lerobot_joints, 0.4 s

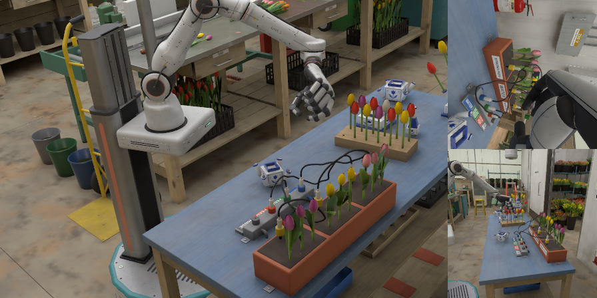R joints -20 31 93 -96 94 25, 639 -41 232, -35 -77 -53, 91 -42 0, 14, tips 25 42 155, 25 92 156, 9 61 105, -14 57 94, -30 56 84. Torso joints 517. Base. Camera 1178 -1551 997, -43 77 -47, 89 44 -11
{"j1.pos": -20.3, "j2.pos": 31.3, "j3.pos": 92.9, "j4.pos": -95.6, "j5.pos": 94.3, "j6.pos": 24.7, "grip.pos": 10, "thumb_x.pos": 24.5, "thumb_y.pos": 41.5, "thumb_z.pos": 154.8, "index_x.pos": 24.6, "index_y.pos": 91.8, "index_z.pos": 156.2, "middle_x.pos": 9.1, "middle_y.pos": 61.3, "middle_z.pos": 105.4, "ring_x.pos": -14.3, "ring_y.pos": 56.8, "ring_z.pos": 94.0, "little_x.pos": -30.0, "little_y.pos": 55.6, "little_z.pos": 84.3, "t1.pos": 516.7, "forward.pos": 0.0, "left.pos": 0.0, "turn_left.pos": 0.0}

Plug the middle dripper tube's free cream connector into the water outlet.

{"done": true}
